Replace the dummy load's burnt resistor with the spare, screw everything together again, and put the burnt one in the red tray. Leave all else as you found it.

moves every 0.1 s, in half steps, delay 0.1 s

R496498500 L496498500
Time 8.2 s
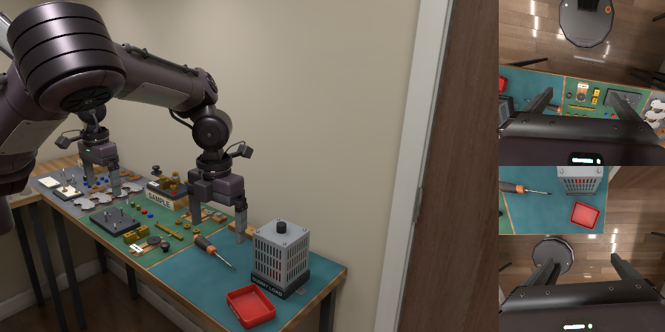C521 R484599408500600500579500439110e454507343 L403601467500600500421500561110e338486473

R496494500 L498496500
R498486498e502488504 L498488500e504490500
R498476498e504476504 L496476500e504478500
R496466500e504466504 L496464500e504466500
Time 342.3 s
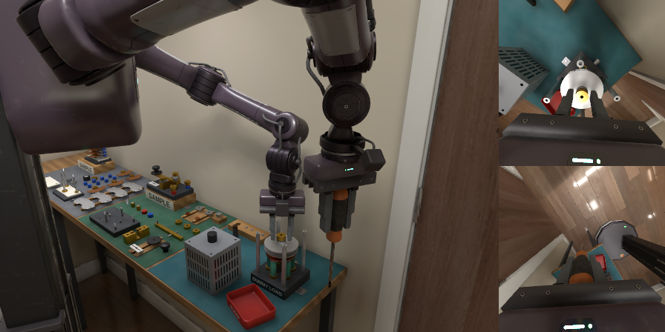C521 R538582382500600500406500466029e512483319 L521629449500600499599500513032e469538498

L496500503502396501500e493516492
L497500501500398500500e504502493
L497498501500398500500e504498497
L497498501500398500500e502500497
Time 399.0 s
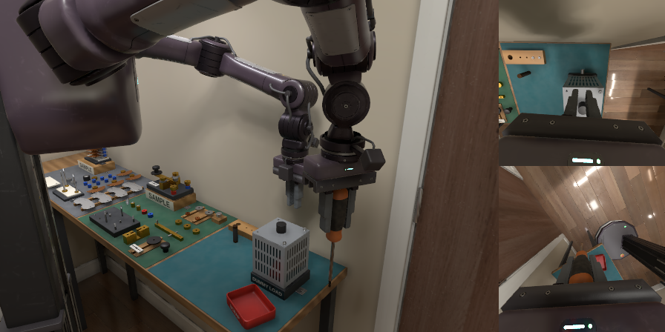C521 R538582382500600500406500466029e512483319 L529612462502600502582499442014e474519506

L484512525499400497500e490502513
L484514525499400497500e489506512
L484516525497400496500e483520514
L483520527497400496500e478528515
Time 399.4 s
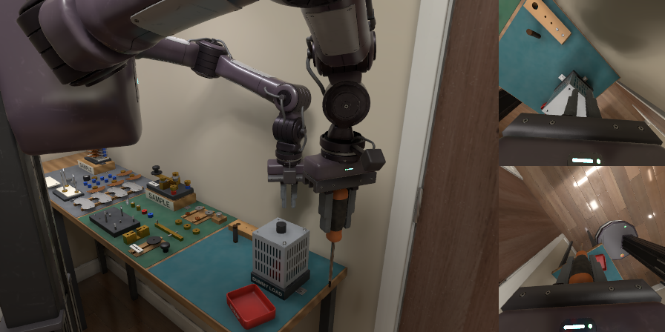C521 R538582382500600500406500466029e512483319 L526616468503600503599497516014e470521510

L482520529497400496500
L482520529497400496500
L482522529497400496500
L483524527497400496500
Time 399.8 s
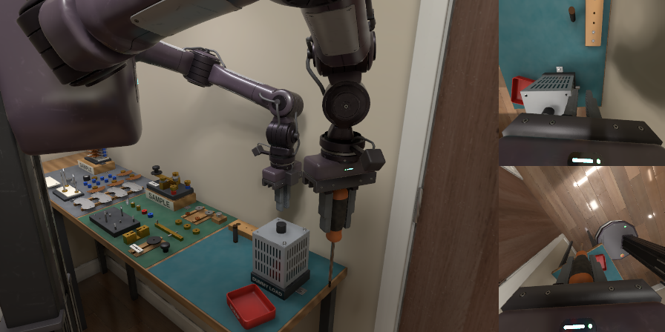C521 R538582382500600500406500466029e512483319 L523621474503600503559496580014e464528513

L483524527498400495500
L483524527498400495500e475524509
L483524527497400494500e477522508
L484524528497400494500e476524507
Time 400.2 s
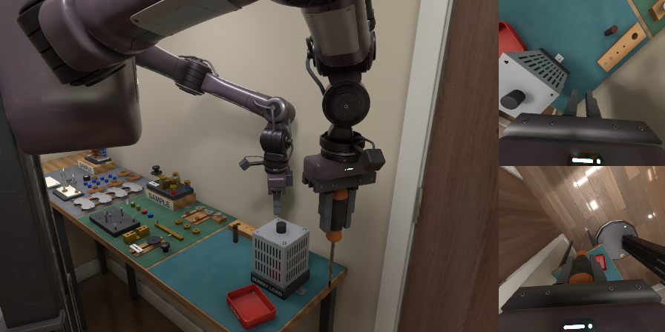C521 R538582382500600500406500466029e512483319 L520626480504600504486496599014e458534516

L481530531496408495500e472526505
L479536534496424495500e468526505
L473546545498448495500e461526508
L466560557502476497500
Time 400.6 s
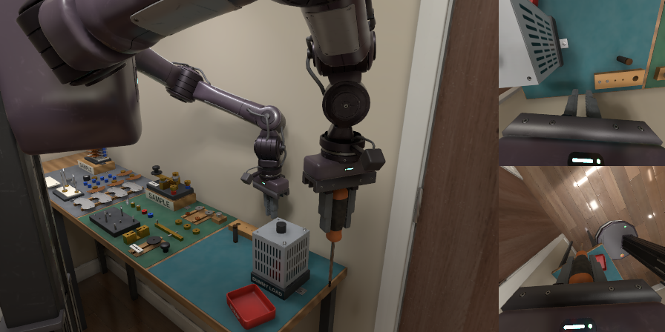C521 R538582382500600500406500466029e512483319 L515635488505600505434500575014e450540518

L463568562502494497500
L464568560502500497500
L470558550502502497500
L480542537
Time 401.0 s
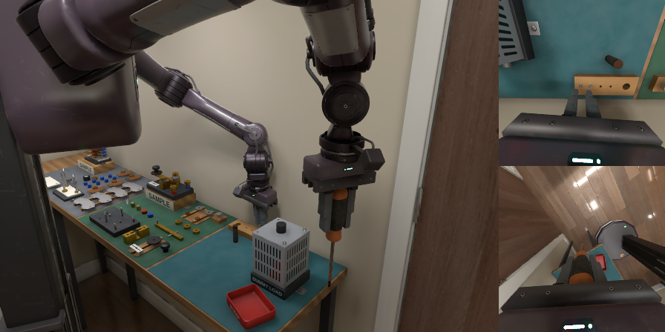C521 R538581382500600500406500466029e512483319 L508650501507600507432500573014e442543520

L488524521
L493508508
hold
hold
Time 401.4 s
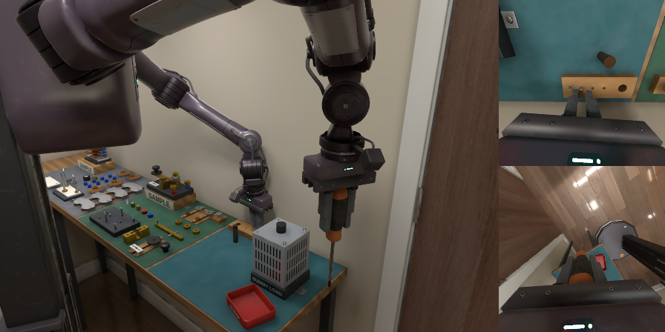C521 R538582382500600500406500466029e512483319 L507653504507600507432500574014e441543520

hold
hold
L499506497
L499512497
L499514497
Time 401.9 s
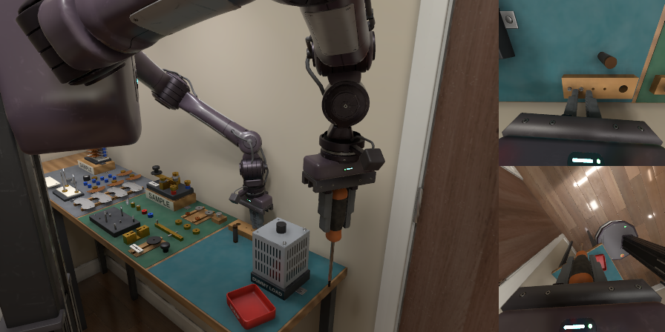C521 R538582382500600500406500466029e512483319 L507655504507600507432500573014e441544519

L499512497501500498500
hold
L498500499
hold
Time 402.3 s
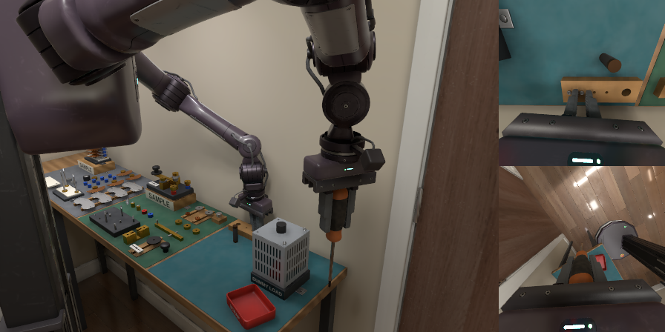C521 R538582382500600500406500466029e512483319 L507657503508599507432500573014e442545519

L498498499500500500486
hold
hold
hold
hold
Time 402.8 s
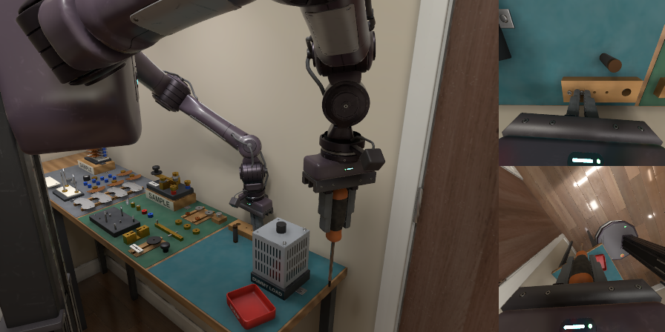C521 R538582382500600500406500466029e512483319 L507657503508599507432500574007e442545519

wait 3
L497478501
L499456497
L503442486500504500500e506478515
L508436470500508500500
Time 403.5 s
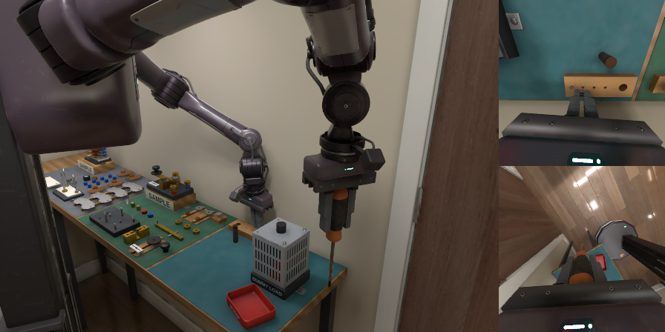C521 R538582382500600500406500466029e512483319 L508649502508599507433500574007e441542522

L515432453502512501500
L519432442501514503500
L522432435499516502500
L521436434500518500500
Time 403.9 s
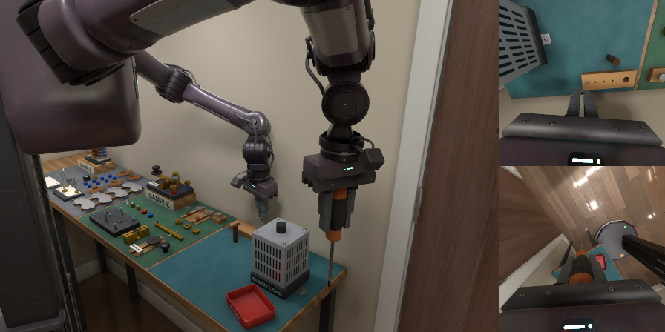C521 R538582382500600500406500466029e512483319 L512634490508599506441500581007e445539521

L522438432500518500500
L522440432500518500500e550486475
L522446432500518500500e554482473
L522452432500516500500e557474472
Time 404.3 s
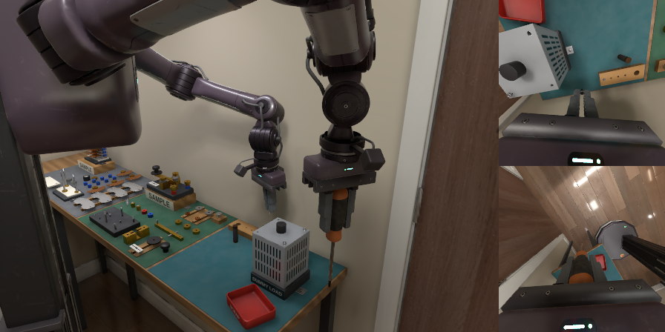C521 R538582382500600500406500466029e512483319 L517620475510599505454500589007e455536517

L517470441500514500500e554470473
L513490457500512500500e543474476
L505508478
L499518493
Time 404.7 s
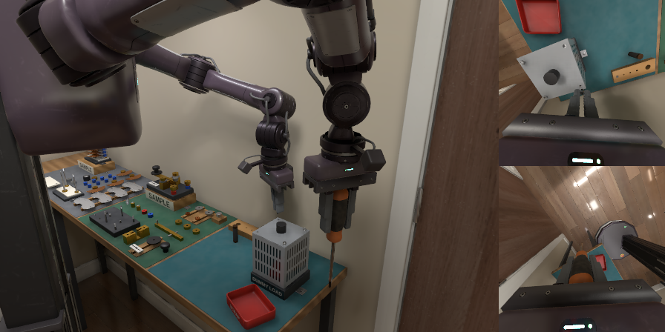C521 R538582382500600500406500466029e512483319 L521618465510599505461500592007e463531512

L496514500
L496504503
hold
hold
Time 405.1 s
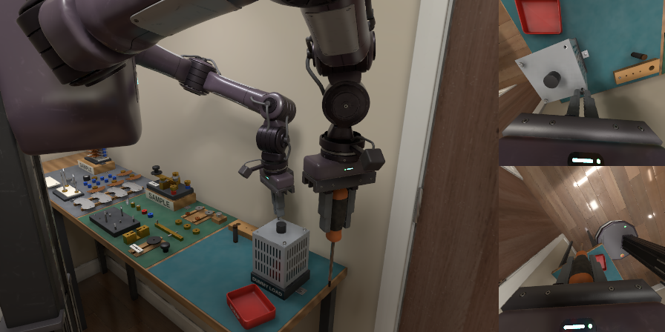C521 R538582382500600500406500466029e512483319 L521620465510599504461500592007e463532512

L497502501
L499504502
L499504502
L497504501500502500500
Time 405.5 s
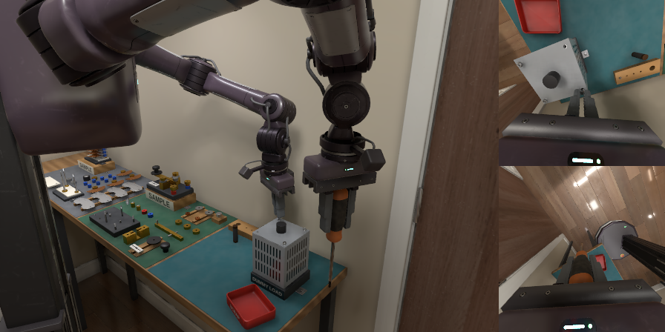C521 R538582382500600500406500466029e512483319 L521621465510599504461500592007e463533512

L496504500
L497504501
L497504501
hold
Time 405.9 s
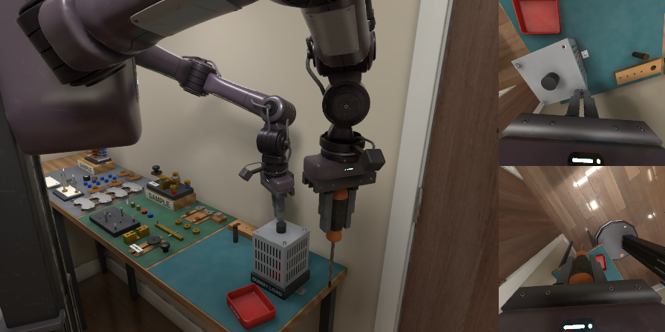C521 R538582382500600500406500466029e512483319 L521622465510599504462500592007e463533511

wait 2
L497500501
L497502501500500500510
L497500501500500500508
hold
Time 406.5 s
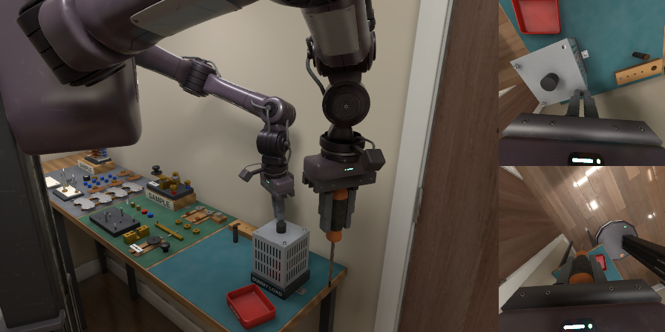C521 R538582382500600500406500466029e512483319 L521622465510599504462500592007e463533511

hold
hold
L496500500497500505500
L496500500494500510500
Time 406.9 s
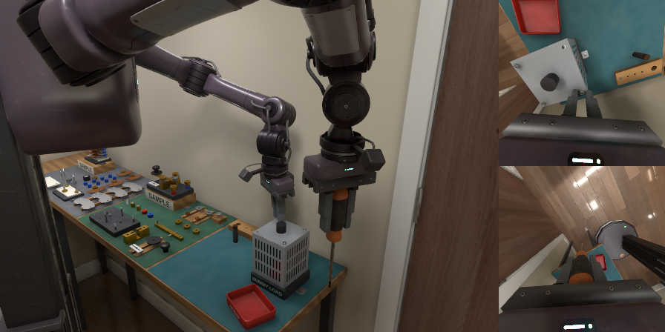C521 R538582382500600500406500466029e512483319 L521622465509600504462500592015e463533511

L496500500496500511500
L493502501496500511500
L494502499496500507500
hold
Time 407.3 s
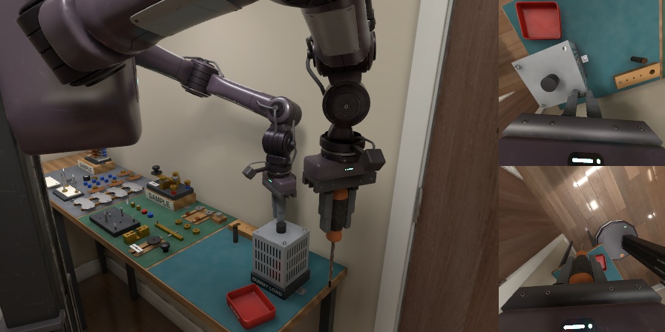C521 R538582382500600500406500466029e512483319 L520623464500600500461500592015e465533509

L497498501
L496498503500500500485
hold
L497498501
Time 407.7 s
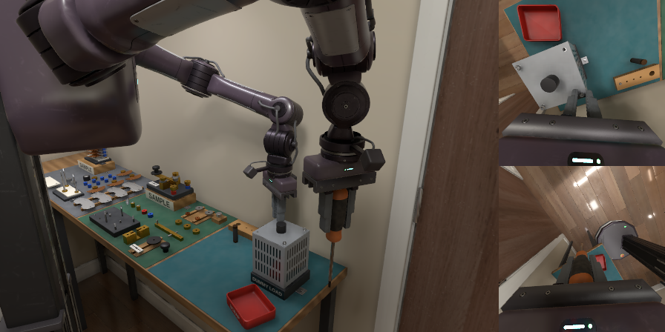C521 R538582382500600500406500466029e512483319 L520623464500600500462500592009e465533509

hold
hold
hold
L497500501500508500500
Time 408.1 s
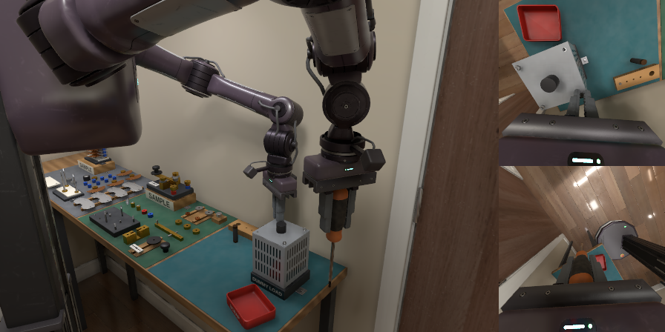C521 R538582382500600500406500466029e512483319 L520623464500600500462500592008e465533509

L497500501500546500500e516474500
L497500501500586500500
L497500501500602500500e517468498
L497500501500606500500
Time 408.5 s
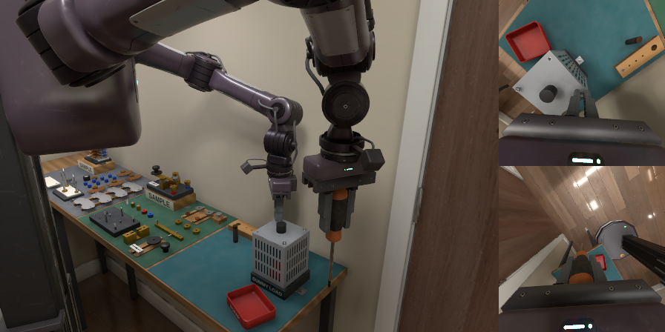C521 R538581382500600500406500466029e512483319 L520623464500600500515500599008e468527509

L497500501500608500500
L497500501500608500500e517472494
L497500501500606500500
L497500501500606500500
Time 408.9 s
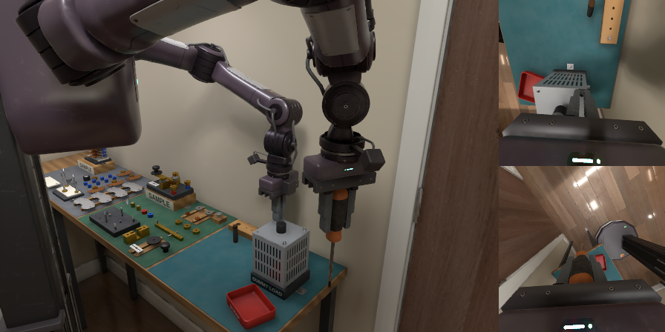C521 R538582382500600500406500466029e512483319 L520623464500600500583500555008e471521509

L497500501500606500500
L497500501500606500500
L497500501500606500500
L497500501498608499500
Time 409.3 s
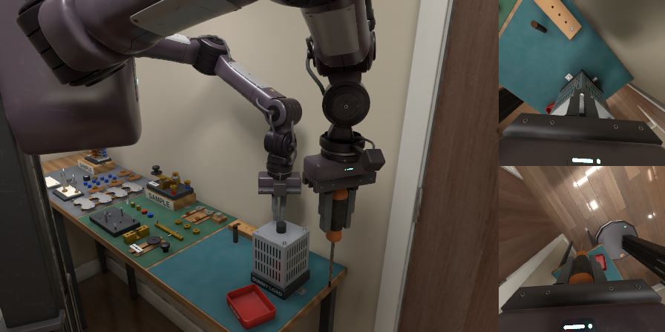C521 R538582382500600500406500466029e512483319 L520623464499600500597501477008e473516508

L497500501498608499500
L497500501501606498500
L497500501501606498500
L497500501500608500500e519468478
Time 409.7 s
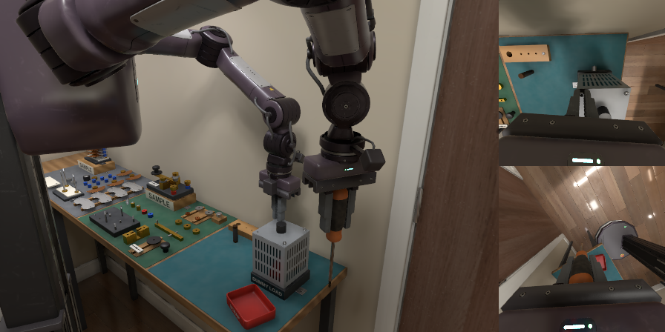C521 R538582382500600500406500466029e512483319 L520623464500600500549500413008e476510506

L497500501500608500500
L497500501500606500500
L497500501500606500500e504496493
L497500501500606500500e501508498
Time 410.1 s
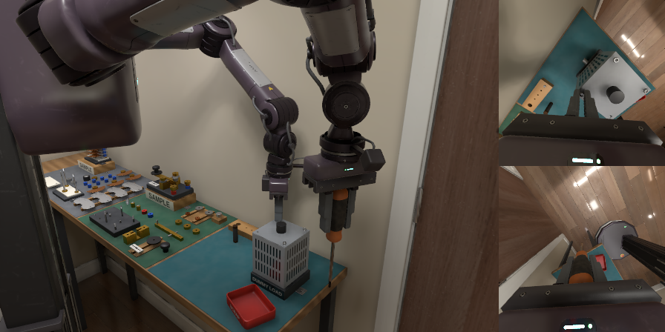C521 R538582382500600500406500466029e512483319 L520623464500600500469500405008e478505503

L497500501500606500500e502506497
L497500501500608500500e503502495
L497500501500608500500e502506497
L497500501500606500500e501508498
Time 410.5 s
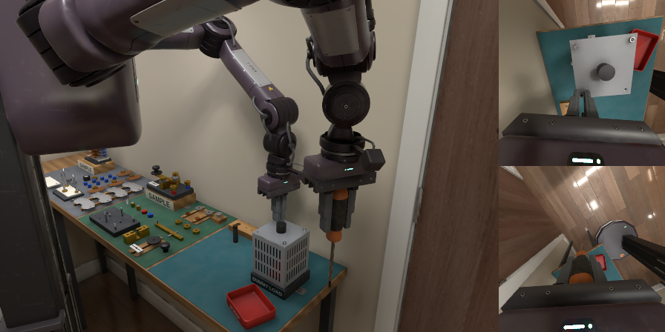C521 R538582382500600500406500466029e512483319 L520623464500600500409500459008e478505503

L497500501500606500500e503500495
L497500501500608500500
L497500501500608500500
L497500501500600500500
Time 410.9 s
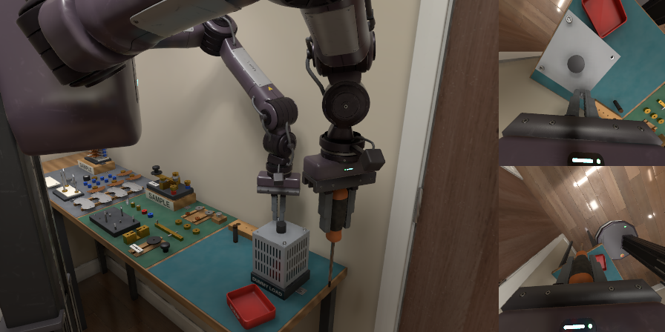C521 R538582382500600500406500466029e512483319 L520623464500600500408500539008e479502501

L497500501500560500500
L497500501500520500500
hold
hold
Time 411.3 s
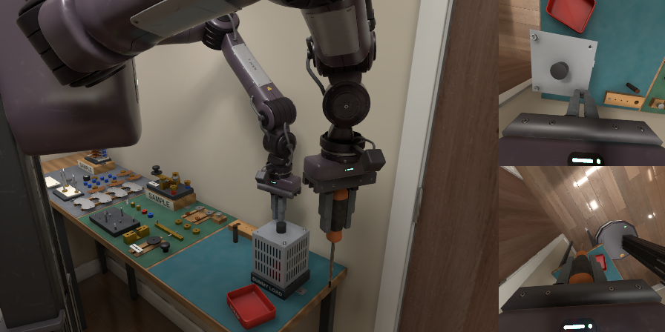C521 R538582382500600500406500466029e512483319 L520623464500600500422500562008e480499499

L497500501500498500510
L497500501500498500509
hold
hold
hold
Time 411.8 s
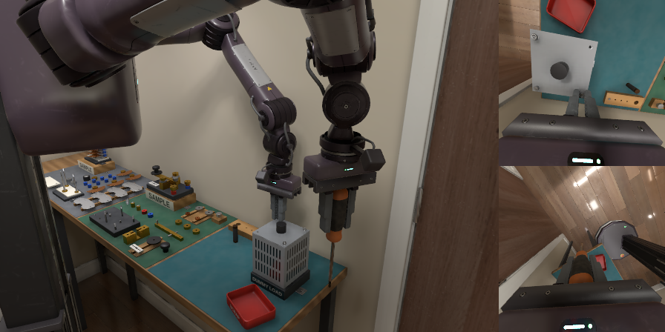C521 R538582382500600500406500466029e512483319 L520623464500600500421500562017e480499499

hold
L497490501500496500497
L497478501500486500500
L498474503500464500500
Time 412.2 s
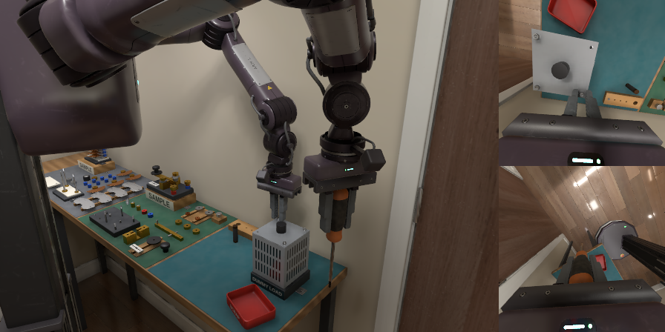C521 R538582382500600500406500466029e512483319 L520621464500600500418500558014e480498500

L495478504500440500500
L495484504500422500500
L497486505500408500500
L495488509501402498500
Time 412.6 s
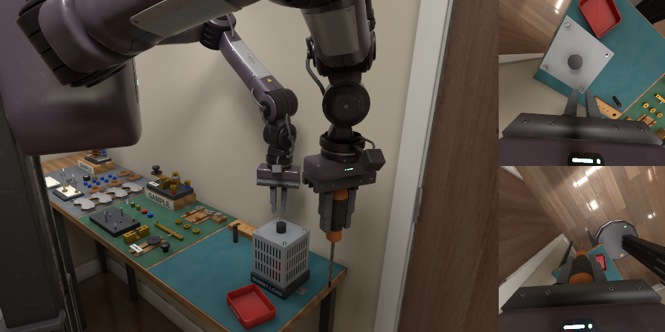C521 R538582382500600500406500466029e512483319 L520617465500600500400500504014e477501505

L496492511501400498500
L494496510499400497500
L493498512499400497500
L494502515499400497500
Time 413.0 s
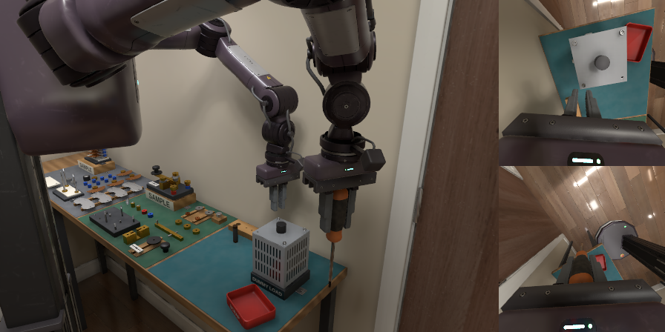C521 R538582382500600500406500466029e512483319 L520616467501600501426501433014e473506510

L493506517499400497500e490526510
L493508517499400497500
L493510517499400497500
L492514518499400497500
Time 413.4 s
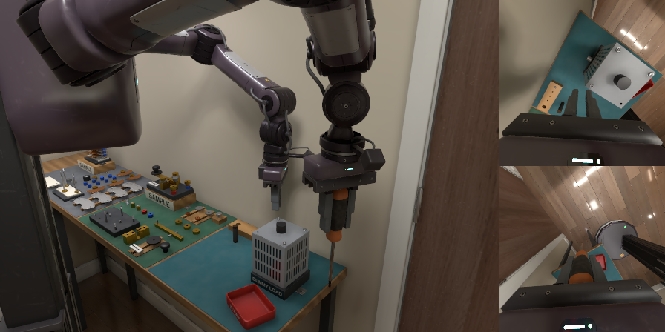C521 R538582382500600500406500466029e512483319 L519618471502600501494501400014e469512514

L494514519499402497500
L493516521497400496500
L491520520497400496500
L492522523497400496500
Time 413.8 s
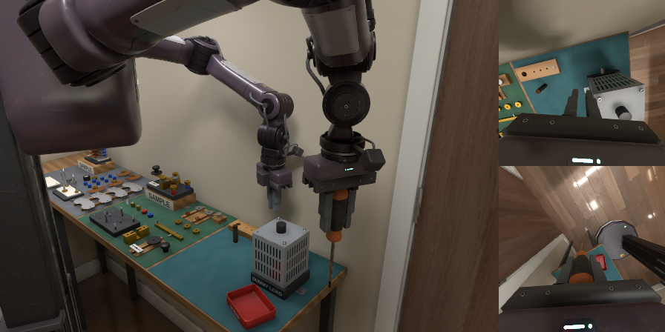C521 R538582382500600500406500466029e512483319 L518622475503600502565499424014e464520517

L492522523498400495500e484526505
L492522523498402495500
L493524521496400495500
L492526523496400495500
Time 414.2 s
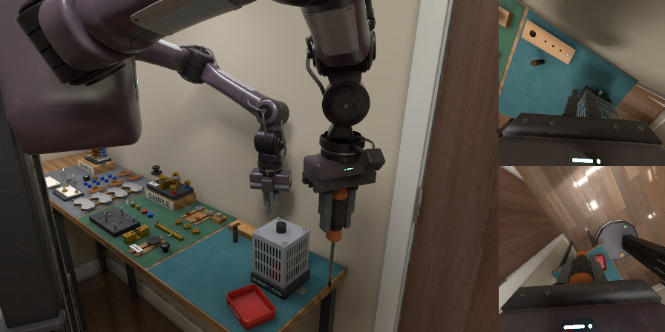C521 R538582382500600500406500466029e512483319 L517628480505600503600496491014e459526519

L492526523496400495500
L492526523497400494500
L492526523497402494500e482526499
L491526520494402494500e485524498
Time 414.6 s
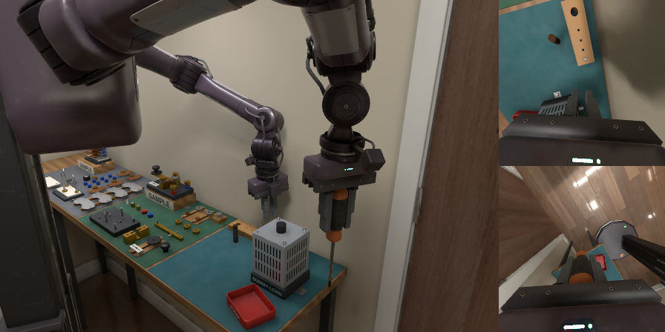C521 R538582382500600500406500466029e512483319 L515634485506600504577493563014e454533519

L493526521494400494500
L493528521495400493500
L493528521495400493500
L491526520492402493500
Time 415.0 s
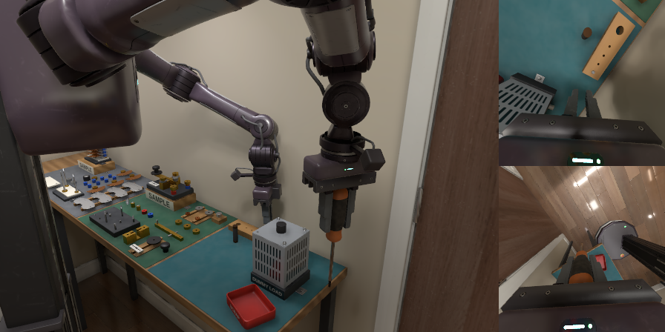C521 R538582382500600500406500466029e512483319 L514640490507600505511494599014e448540519

L492524518492402493500
L493528521495416493500e484522491
L493536526497442494500
L491538529498468495500
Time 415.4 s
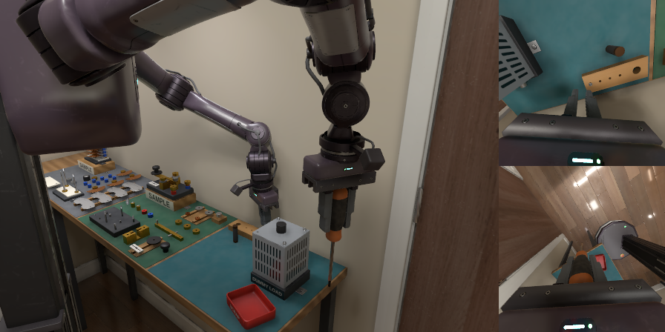C521 R538581382500600500406500466029e512483319 L513647495509599506451499587014e443545518

L490536526500488496500
L494524519
L496510507
hold
